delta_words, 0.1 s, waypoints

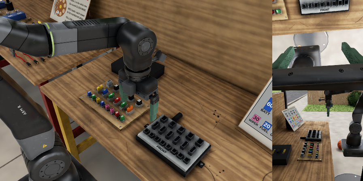R 3 509 530, 0 100 -1, 72 -1 -70, 110. Base. Camera 795, 0 64 77, 100 1 0

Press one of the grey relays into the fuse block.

R left 75 down 6 away 104 tipaway 0 B500500500
